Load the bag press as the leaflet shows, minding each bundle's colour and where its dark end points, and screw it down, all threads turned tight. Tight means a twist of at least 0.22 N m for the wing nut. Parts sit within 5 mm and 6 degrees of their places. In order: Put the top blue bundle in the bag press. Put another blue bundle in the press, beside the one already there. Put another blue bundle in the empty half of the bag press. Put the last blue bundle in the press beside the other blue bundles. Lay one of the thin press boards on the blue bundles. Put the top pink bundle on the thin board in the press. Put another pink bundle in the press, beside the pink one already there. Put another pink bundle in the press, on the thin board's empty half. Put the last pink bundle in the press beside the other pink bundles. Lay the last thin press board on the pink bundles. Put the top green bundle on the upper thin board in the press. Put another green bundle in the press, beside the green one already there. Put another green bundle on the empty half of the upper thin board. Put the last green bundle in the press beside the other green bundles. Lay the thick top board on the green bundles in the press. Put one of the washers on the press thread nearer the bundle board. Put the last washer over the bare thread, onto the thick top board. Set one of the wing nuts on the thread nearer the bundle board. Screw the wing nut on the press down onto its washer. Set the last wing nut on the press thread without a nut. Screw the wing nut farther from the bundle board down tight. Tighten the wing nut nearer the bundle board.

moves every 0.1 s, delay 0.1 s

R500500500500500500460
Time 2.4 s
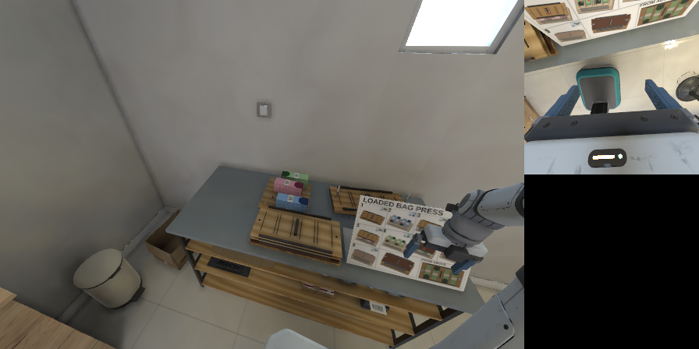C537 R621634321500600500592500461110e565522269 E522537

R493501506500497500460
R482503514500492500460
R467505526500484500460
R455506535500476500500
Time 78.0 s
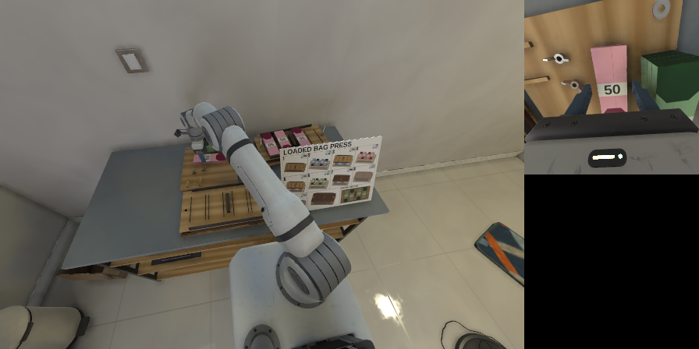C553 R421679417500600500492500600067e470579350 E490553

hold
hold
R500499500
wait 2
R500505500
R499510500
R499513499
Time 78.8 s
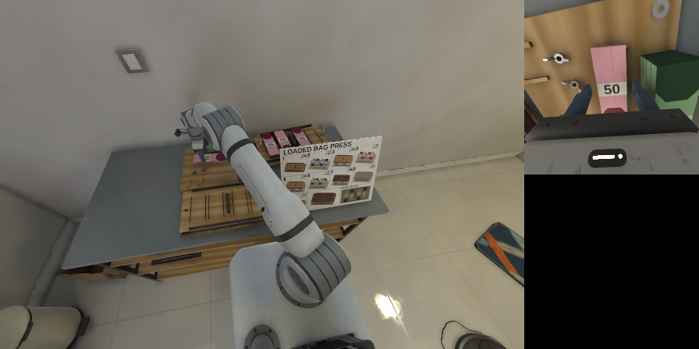C553 R421679417500600500492500600067e469580350 E490553

R500512499500500500481
R501508499
R500504500
R500501500
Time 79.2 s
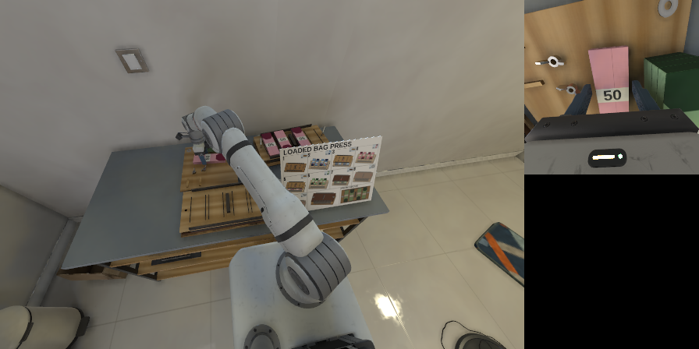C553 R421684417500600500492500600063e469582350 E490553

hold
hold
hold
hold
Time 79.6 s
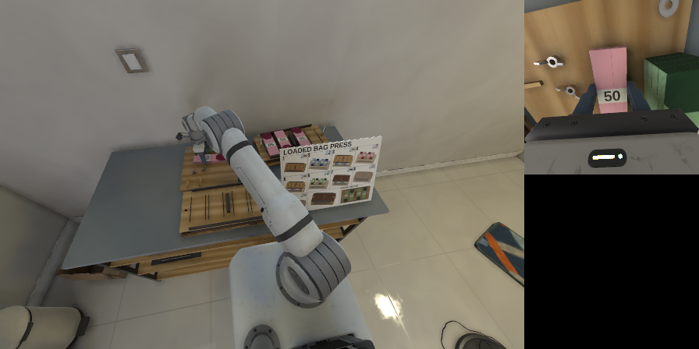C553 R421684417500600500492500600050e469582350 E490553

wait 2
R500489500
R500477500
R503460501
R509451502
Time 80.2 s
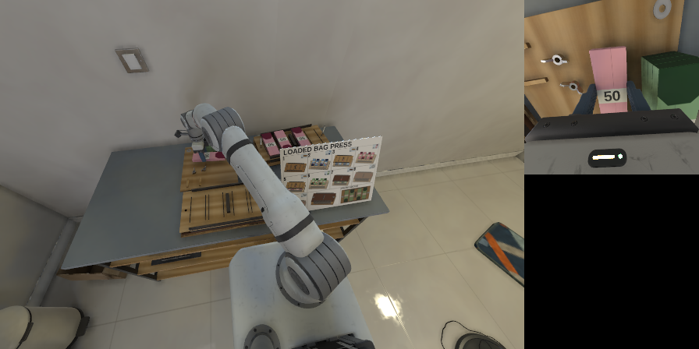C553 R421676417500600500492500600050e470577349 E490553

R521446506
R534450509500502500500
R547460513500506500500
R555471515500511500500
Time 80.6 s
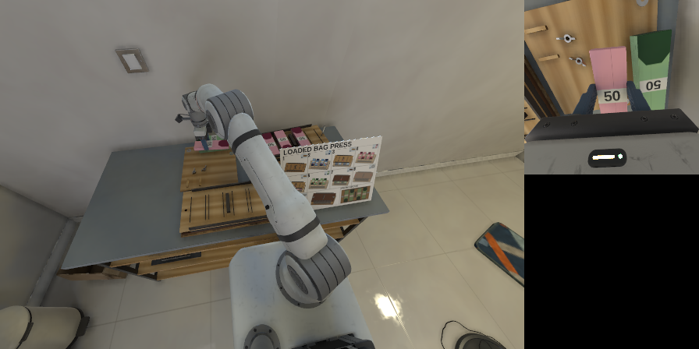C553 R433656420500600500495500600050e479563347 E490553

R560483516500515500500
R562490516500517500500
R563495516500518499500
R564498516500519499500
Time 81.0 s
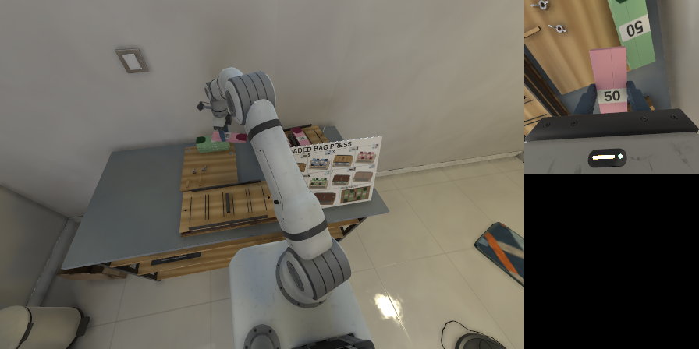C553 R454652426499600500515500599050e489556348 E490553

R564499517500521500500
R564500516499522500500
R563499516500522500500
R563500516500522499500
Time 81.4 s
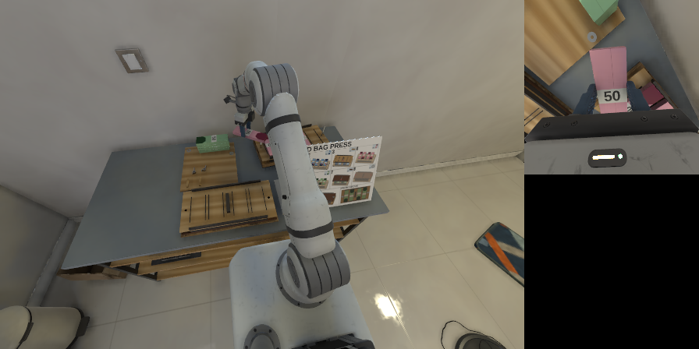C553 R483652433499600500546500589050e505553352 E490553

R563499517500523499500
R564500517500523499500
R564500517500522500500
R564499516500522500500
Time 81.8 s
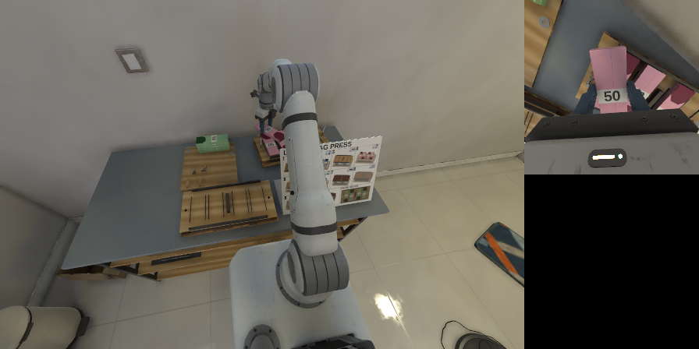C553 R508652439500600500571500570050e517554355 E490553

R563499516500521500500
R563500516500520499500
R563501516500519499500
R563502517500518500500
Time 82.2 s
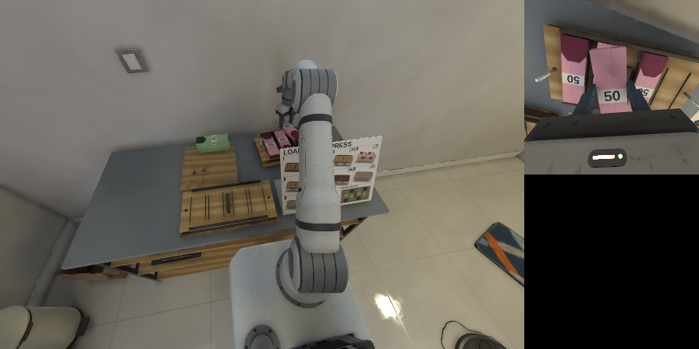C553 R534652446500600500588500547050e529560359 E490553

R563505517500517500500
R562510516500515500500
R557519514500510499500
R550527513501505499500
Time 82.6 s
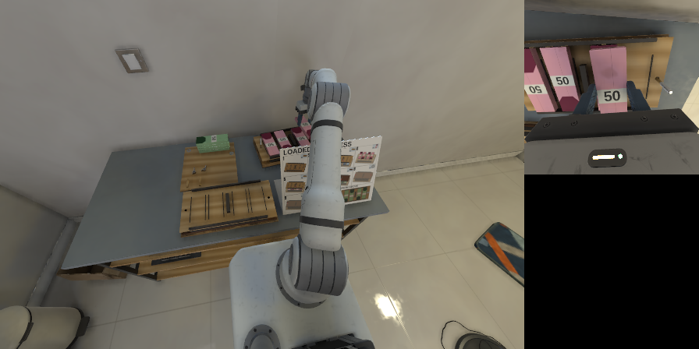C553 R556654451499600500596501530050e539568363 E490553

R533530509
R517527504500501500500
R504516501
hold
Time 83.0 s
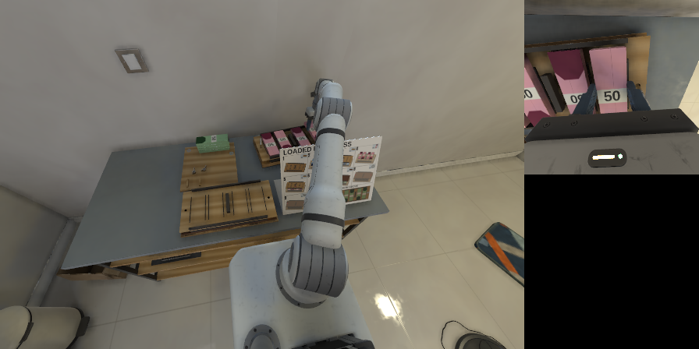C553 R568666454500600499596500527050e547583367 E490553

hold
R500499500
hold
hold
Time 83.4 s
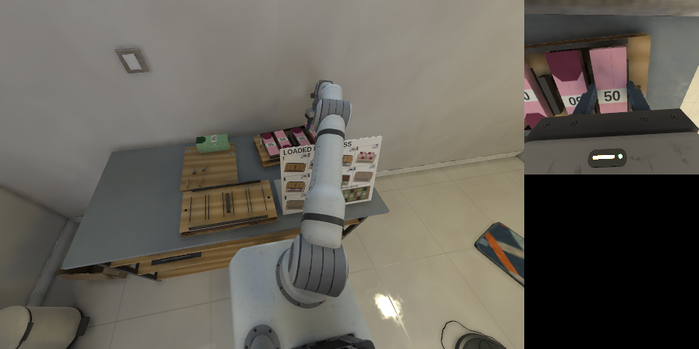C553 R568666454500600500596500527050e547583367 E490553

R500504499
R501509499
R501513500
R500511500
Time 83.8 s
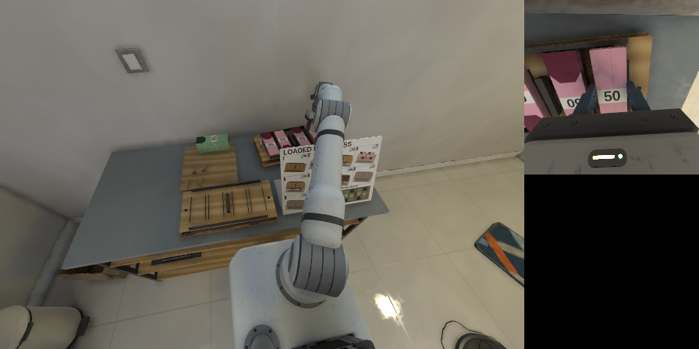C553 R568669454500600500596500527050e547584368 E490553

R500508500
R500504500501500500511
R500502500
hold
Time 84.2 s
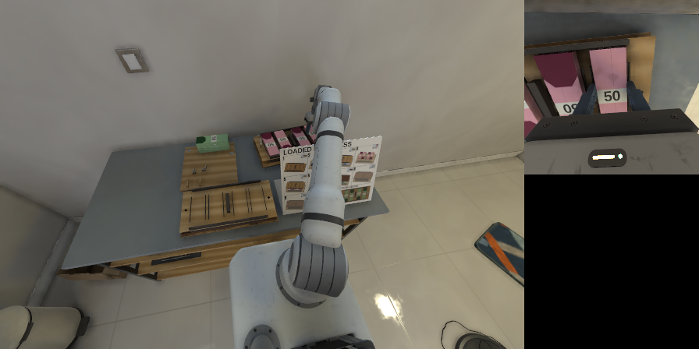C553 R568672454500600500596500527054e547585368 E490553

R500500499
hold
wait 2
R500488500
R498476499
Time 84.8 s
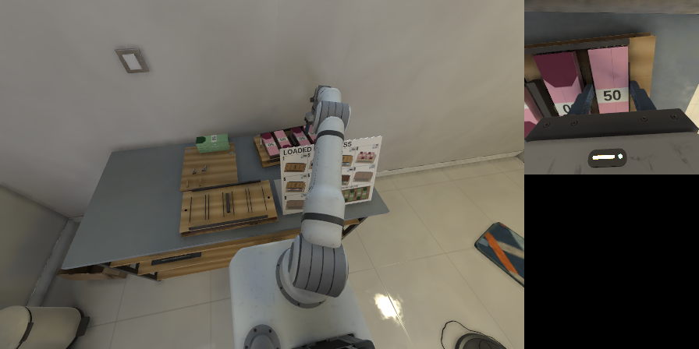C553 R568672454500600500596500527061e547585368 E490553

R490462494
R479458485
R464462476
R452473467499501500469
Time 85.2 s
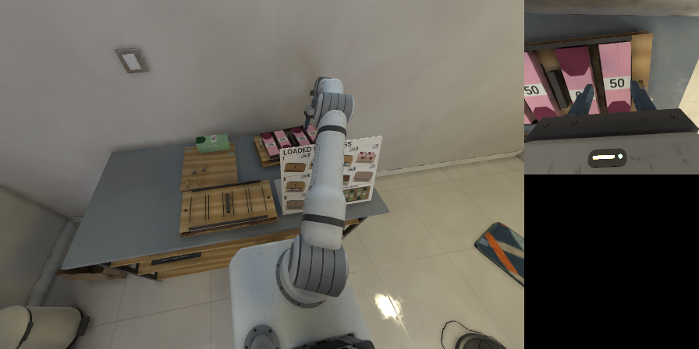C553 R564660452500600501596500527061e545574364 E490553

R445485462499501500500
R444491461
R443496460500501500500
R443498459
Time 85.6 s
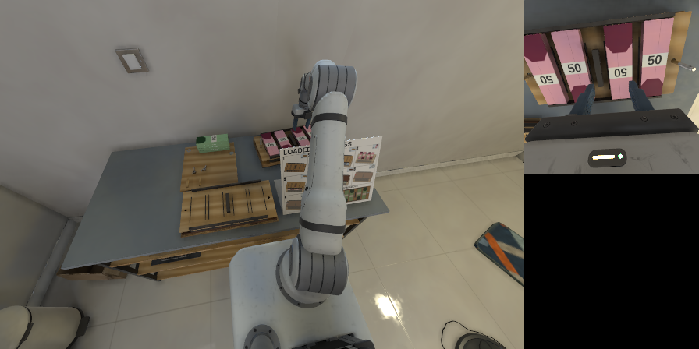C553 R541652436500600501597499526047e531550352 E490553

R444500458499502501500
R446499457
R447499455499502500500
R448499453
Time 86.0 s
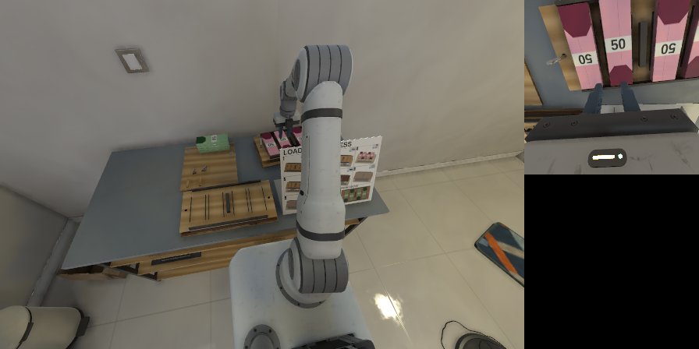C553 R519652419500600500597500523030e521539341 E490553

R449500451500502500500
R452500451
R454500449500502501500
R455499447
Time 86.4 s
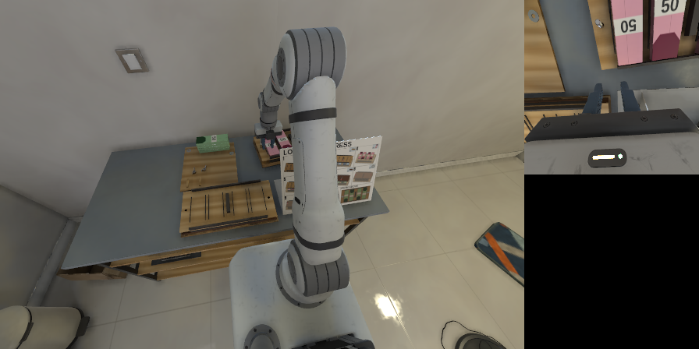C553 R499652400501600501598499521030e512531330 E490553

R457499445499501501500
R458500444499501501500
R460501443499502500500
R461502443
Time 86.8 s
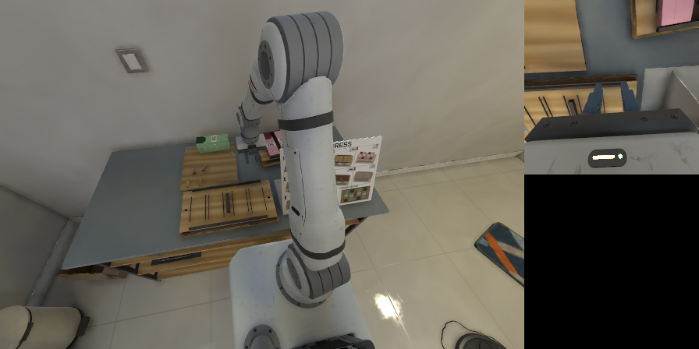C553 R481652378500600501598500519030e505525318 E490553

R462506443
R463513444499501501500
R466525449
R471534457
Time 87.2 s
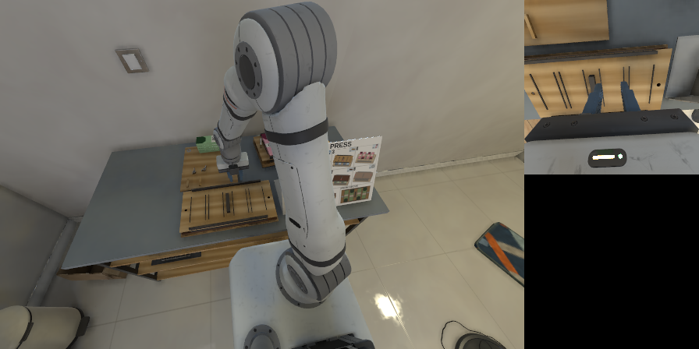C553 R466655356500600500598500517030e498523310 E490553

R481537472
R490532486
R497520496
hold
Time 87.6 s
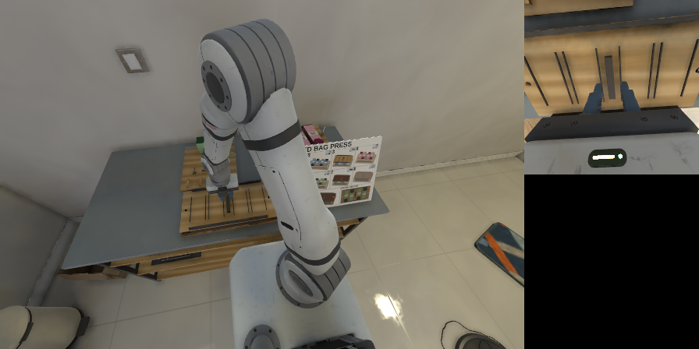C553 R460669345500600500598500517030e489528313 E490553

hold
hold
R499506500
R499513500
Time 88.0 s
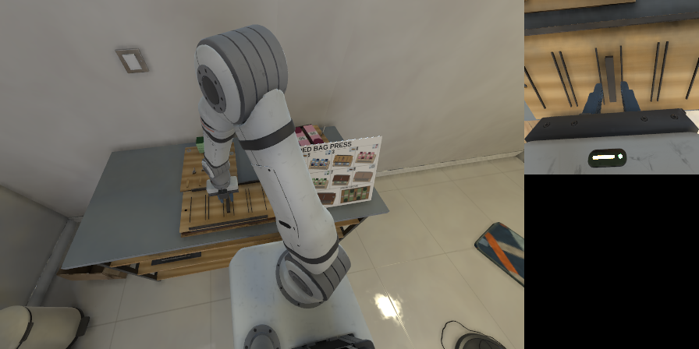C553 R459669346500600500599500517030e488529314 E490553

R500516500
R500513501500500500470
R500509500
R500505500
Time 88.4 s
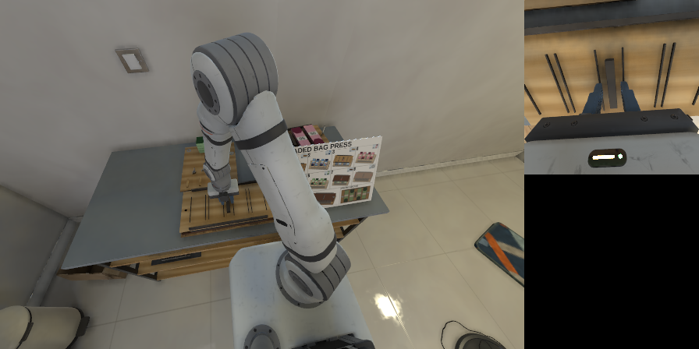C553 R459675346500600500598500517030e486532317 E490553

hold
hold
hold
hold
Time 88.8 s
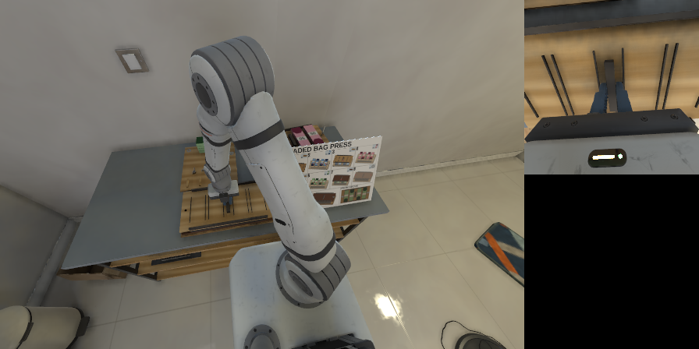C553 R459676346500600500599500517013e485532318 E490553

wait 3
R500500500
R500501500
hold
hold
R500490500
R500477500
R499459503
R498448509
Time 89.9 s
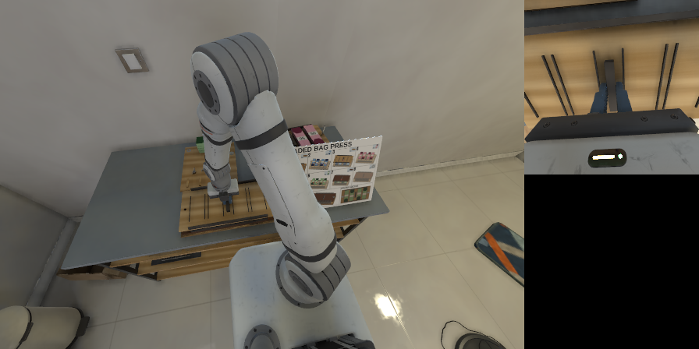C553 R459670346500600500598500517013e489528313 E490553

R495445523
R492449536
R489461550500499500500
R487474559
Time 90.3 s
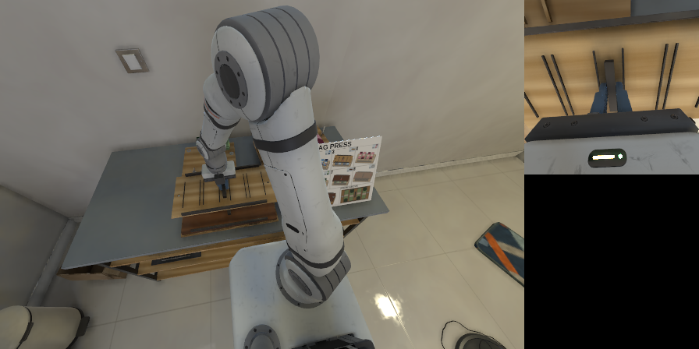C553 R457650356500600499598500517013e497523309 E490553

R487487564501499500500
R489494565501499500500
R498498565
R510499565501499500500
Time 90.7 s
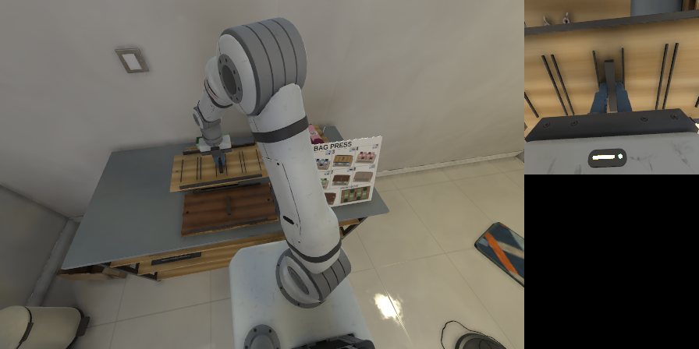C553 R453645381500600500598500519013e494531322 E490553

R524500561501498500500
R535499556
R545499549501498501500
R552499543
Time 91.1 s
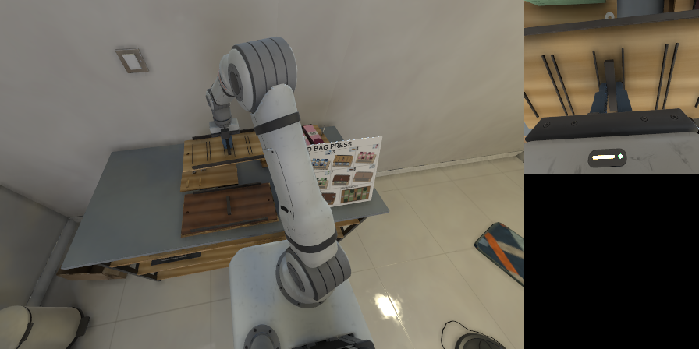C553 R463645405500600500598500521013e498538335 E490553

R557499537500498500500
R559499532
R560499529500499499500
R562499526501499500500
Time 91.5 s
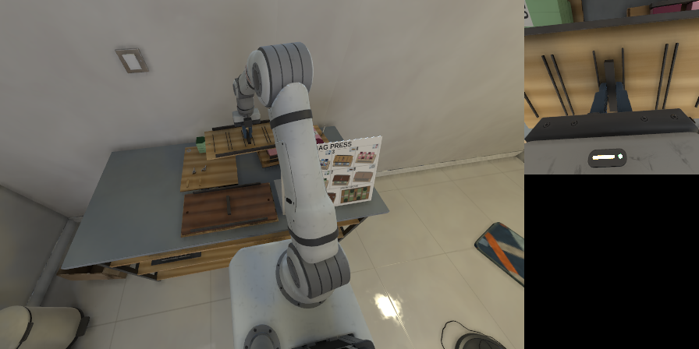C553 R486645419500600499597500524013e508541342 E490553

R563499525501498500500
R563499524
R562501525500499499500
R562503525500499499500
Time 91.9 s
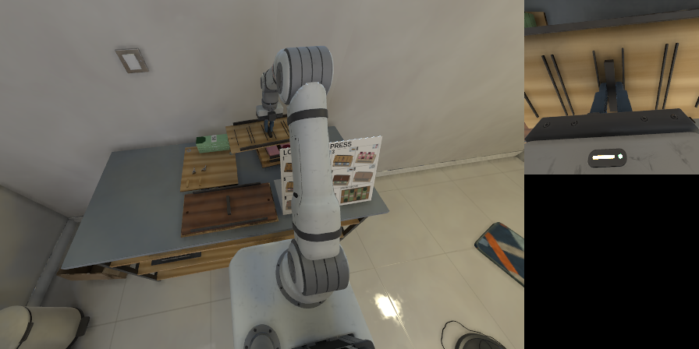C553 R511645429499600500597501526013e520545348 E490553

R561508524
R556512522
R541518516
R525519510
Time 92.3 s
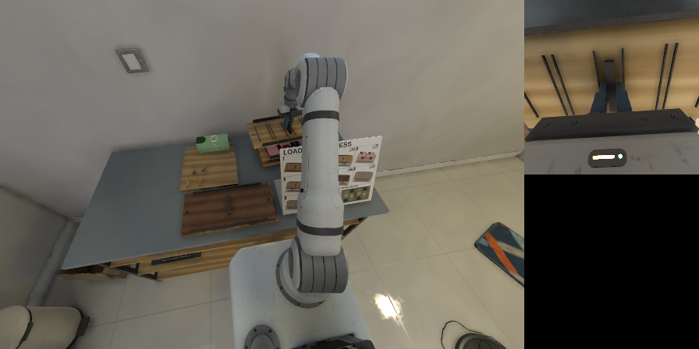C553 R534649438500600500596500527013e530553355 E490553

R510513504
R503504501
hold
hold
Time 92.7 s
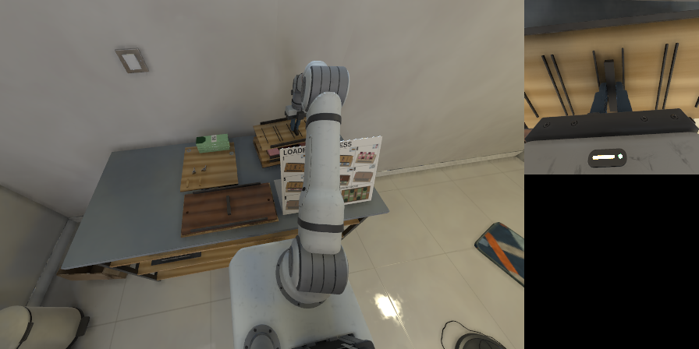C553 R539654440500600500596500527013e532556356 E490553

hold
R500501499
R500504499
R500506499
R500506500
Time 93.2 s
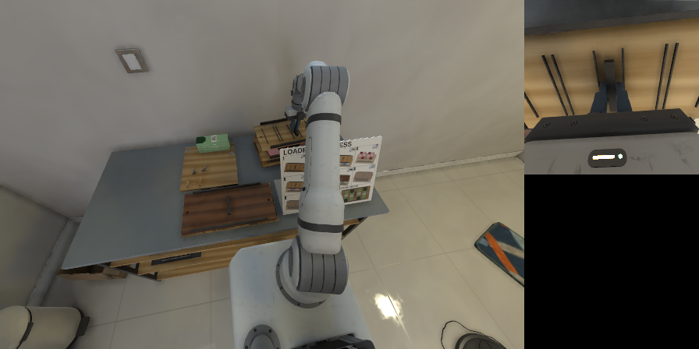C553 R539655440500600500596500527013e532556357 E490553

R500504500
R500502500
hold
hold
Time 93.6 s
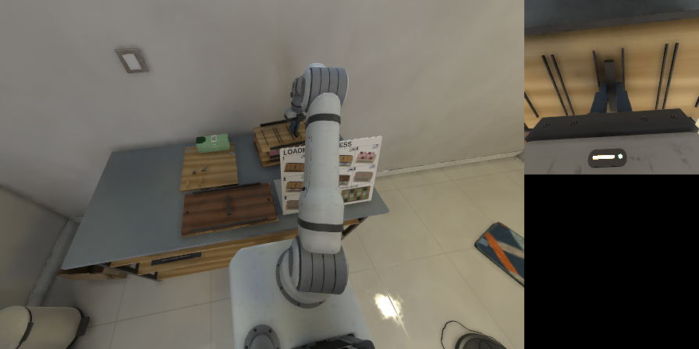C553 R539657440500600500596500527013e532557357 E490553

R500499499
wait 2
R500509500
R500519500
R500525499
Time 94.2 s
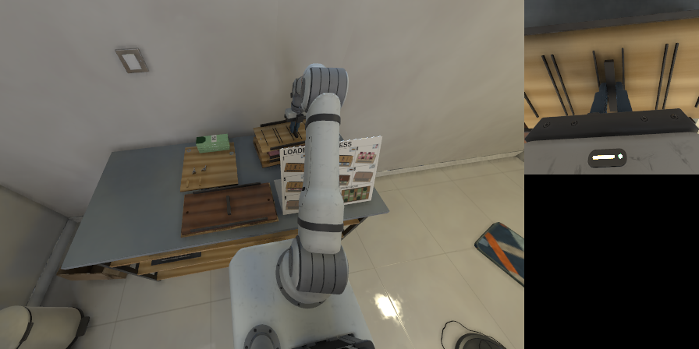C553 R539659440500600500596500527013e532559359 E490553

R500522500
R500514499
R500508500500500500512
hold
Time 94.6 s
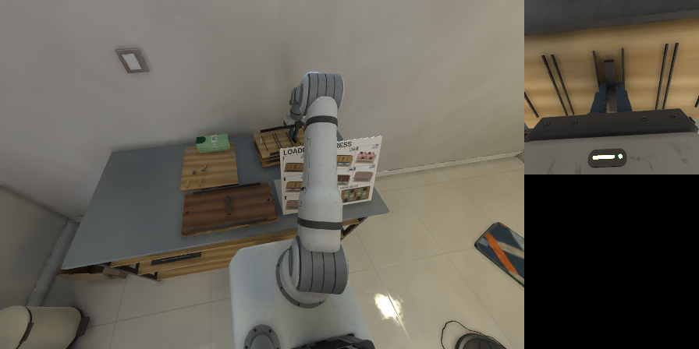C553 R539667440500600500596500527013e532562360 E490553

hold
hold
hold
hold
R500489499
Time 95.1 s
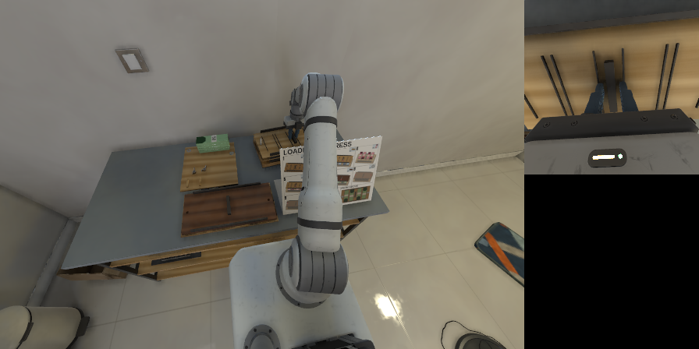C553 R539668440500600500596500527025e532562360 E490553

R497477499
R484468500
R468470500500501500540
R451477501500510500540
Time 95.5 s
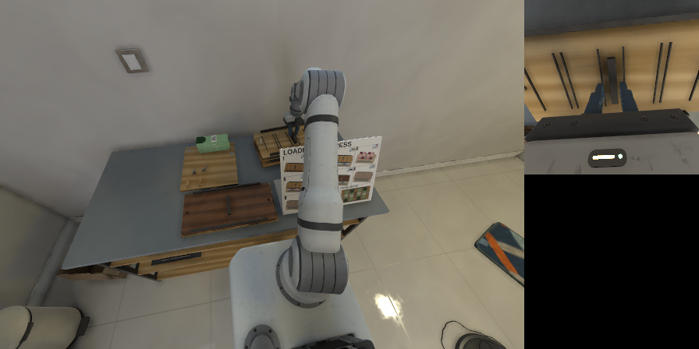C553 R536661440500600500596500527025e531558358 E490553

R441486500500521500540
R436492500500531500539
R435496501500536501500
R436498500500541501500
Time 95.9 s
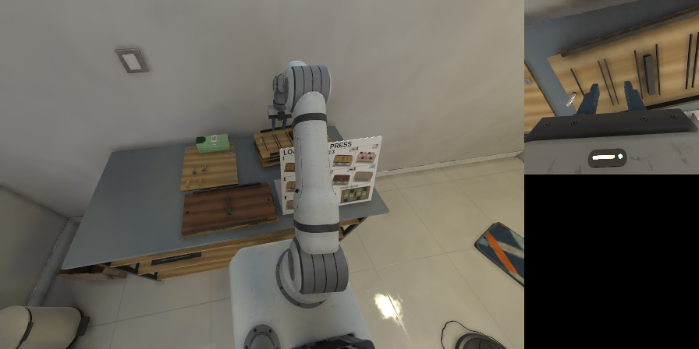C553 R512653440501600500600499496050e517556356 E490553

R436500500500544501500
R435500500500545500500
R435500500500545500500
R435500501500544501500
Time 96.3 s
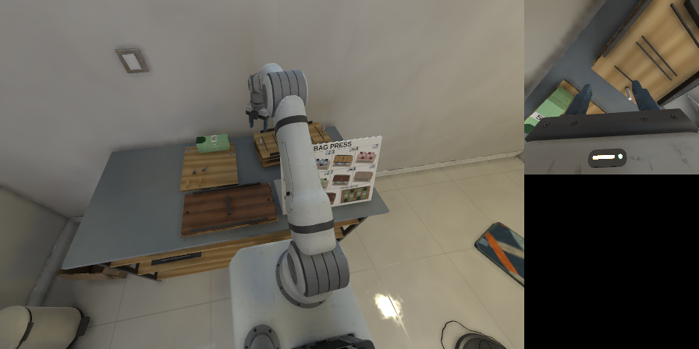C553 R486653441501600500580499440067e504561357 E490553

R435501500500543501500
R435504500500539501500
R436507500500535500500
R440513500500525500500
